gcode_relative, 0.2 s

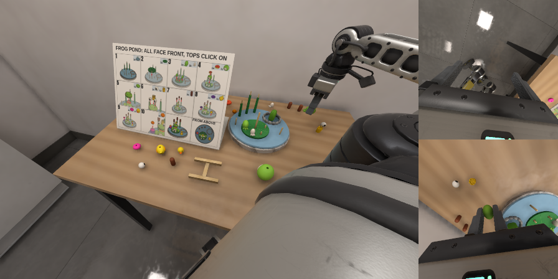R 211 -615 96, -1 -1 -100, -15 99 -1, 21. L 380 310 133, 0 0 -100, 70 -71 0, 110. Base. Head -40 47. Camera 102 -51 405, 53 -44 -73, -64 -77 0

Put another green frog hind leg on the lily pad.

T1 G91 G1 X5.3 Y18.7 Z3.4 A0.1 B-0.3 C15.5 S10.5
